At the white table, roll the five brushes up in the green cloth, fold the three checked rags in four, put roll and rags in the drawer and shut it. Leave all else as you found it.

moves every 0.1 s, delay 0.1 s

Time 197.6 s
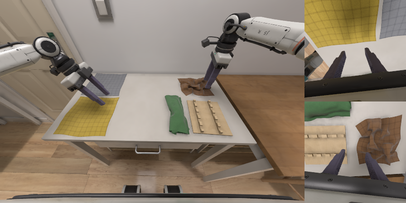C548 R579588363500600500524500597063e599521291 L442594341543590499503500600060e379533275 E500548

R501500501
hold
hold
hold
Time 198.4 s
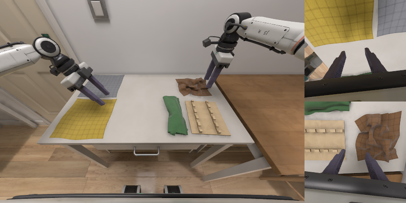C548 R580588364500600500521500598063e598521292 L443594341543590499503499600060e378533272 E500548

L502501502 B535498443
R501500500 L501500500 B533498444
B528499453
B519500468
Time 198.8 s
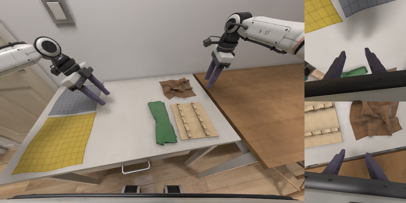C548 R580588364500600500521500598063e597521291 L443594341543590499503500600060e378533271 E500548

R498499499 L499500499500500500500 B508500486
R497499499 L498499499
hold
hold
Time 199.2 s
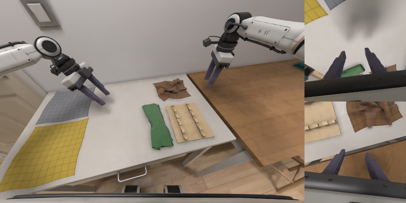C548 R579588364500600500521500598063e599521291 L443594341542591498503500600060e379533276 E500548

R501501501
hold
hold
hold
R500500500500500500497 L502500500500499500492
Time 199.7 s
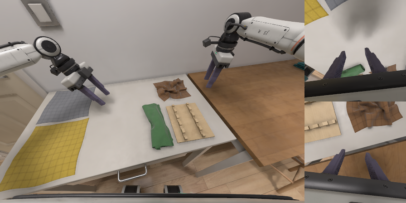C548 R580588364500600500521500598063e598521291 L443594341543590499503500600060e379533275 E500548

R498500500500499500500 L506500501500498500500
R496501500500497500500 L515499503500496501500
R493502501500496500500 L525499505499493502492
R491503501500495500497 L534499507499489503500
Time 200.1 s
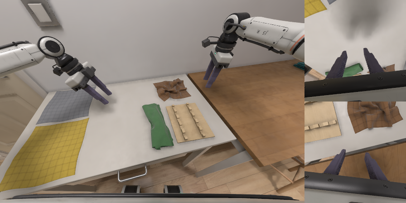C548 R578588364500600500518500598060e598522292 L449594342541591501497501600047e381533278 E500548

R489503501500494500500 L540498508499488503492
R488502502500493500497 L542498508499487503500e521491521
R488502502500493500500 L542498508499487503492e524488521
R488503501500494500497 L542498508500487503500
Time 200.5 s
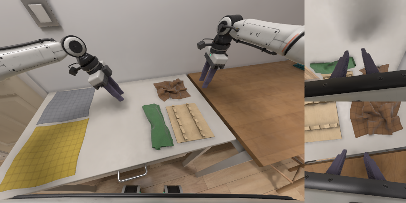C548 R573590365500600500509500600054e596522293 L465594345536593506480502598031e388531284 E500548

R488503501500494500500 L542498509499487503493
R488502502501493500497 L543497509499487503500
R489503501500493500500 L542498508499486503500
R488503501500494500497 L542498508500487503500
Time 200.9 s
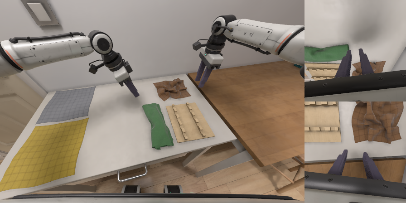C548 R568590365500600500497500600048e592522295 L486592349529595512458501591024e406525296 E500548

R488504502500494500500 L541499508500488503500e541489516
R490506502500495500497 L538502509499489502500
R491507501500496501500 L535505511499490502500
R492509502500498500497 L531509512499492502500
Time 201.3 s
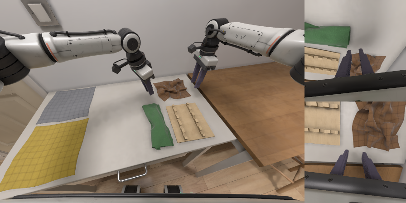C548 R563593366500600500490500600042e590524296 L501593352523596515445501583024e420523301 E500548

R493511502 L529510513500494501500
R494513502500500500497 L527511513500495500500
R494513502 L527511513500495500500
R495513502500500500497 L525512512500495501500
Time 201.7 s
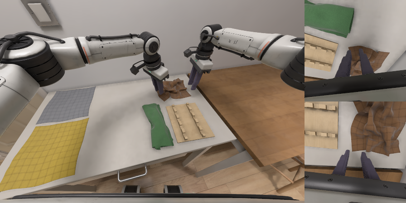C548 R560598367500600500489500599036e587527297 L516598358520597515436501577024e441527304 E500548

R496514501 L522512511500496501500
R497514501500500500497 L515514507
R498514501 L508515504501499500500
R499513500501500500497 L503515502e506504500
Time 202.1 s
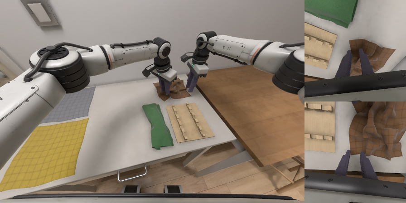C548 R559604368500600500489500599030e586529298 L522603361518597516434500575024e451531304 E500548

R500511500 L501512501
R500506500500500500497 L500507500
R500503500
hold
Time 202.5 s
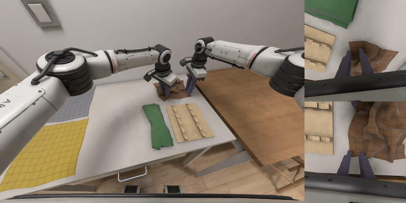C548 R558608368500600500489500599024e586531298 L523608361518597516433500574024e453533303 E500548

L500500500
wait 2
R500501500
L500501500499499500500
R500503500 L499503500499499501500
R500505500 L498505499498500501500
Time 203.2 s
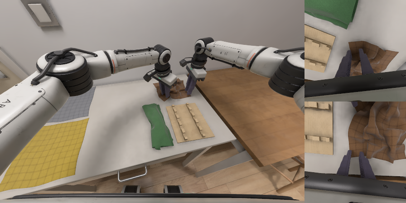C548 R559608368500600500489500599024e586532298 L523608361518597516433500574024e453534303 E500548

R500507499 L498506499498500502500
R500507500 L498507499498500502500
R500507500500501501500 L498507499499500502500
R499507500 L498507499499500501500
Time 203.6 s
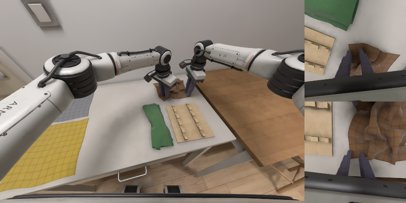C548 R559611367500600500489500599024e586533298 L522611361515598513433500574024e455535303 E500548

R500506500500500500500 L499506499
R500504500 L500504500
hold
R500501500 L500501500
